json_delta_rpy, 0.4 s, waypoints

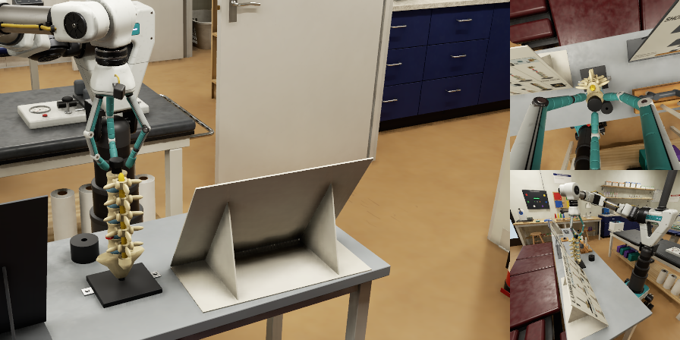R 586 -299 290, 0 0 -100, -76 -65 0, 38, tips 0 -26 199, 22 13 200, -22 12 199. Base. Camera 1762 -908 849, -71 58 -40, 62 78 4

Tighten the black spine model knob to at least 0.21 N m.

{"arm": {"position": {"x": -0.7, "y": -0.4, "z": -0.2}, "rotation": {"roll": 0.0, "pitch": 0.5, "yaw": 62.3}, "thumb": {"thumb_x": 0.0, "thumb_y": -0.1, "thumb_z": 0.0}, "index": {"index_x": 0.0, "index_y": 0.1, "index_z": -0.1}, "middle": {"middle_x": 0.5, "middle_y": 0.0, "middle_z": -0.1}}, "base": {"forward": 0.1, "left": 0.0, "turn_left": 0.0}}
